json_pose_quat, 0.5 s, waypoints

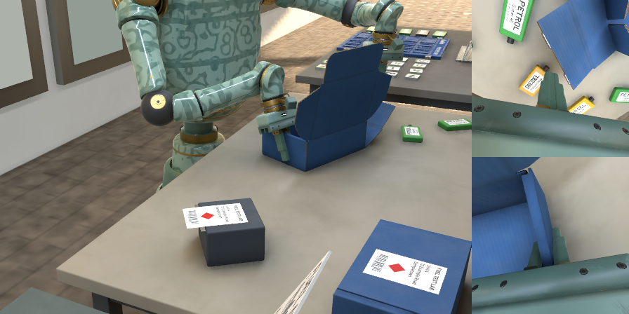R 456 -51 26, 40 0 -92, -2 -100 0, 9. L 440 350 145, 1 -1 -100, -67 -74 0, 0. Base. Camera 1364 -1011 589, -70 60 -40, 65 76 0
{"right": {"position": [0.456, -0.051, 0.026], "rotation": [0.000, 0.979, -0.008, 0.202], "gripper": 0.009}, "left": {"position": [0.440, 0.350, 0.145], "rotation": [0.002, 0.933, -0.361, 0.004], "gripper": 0.000}, "base": [0.000, 0.000, 0.000]}

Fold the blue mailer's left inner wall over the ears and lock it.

{"right": {"position": [0.457, -0.051, 0.023], "rotation": [0.001, 0.978, -0.009, 0.209], "gripper": 0.007}, "left": {"position": [0.447, 0.360, 0.096], "rotation": [0.046, 0.999, -0.014, -0.003]}}
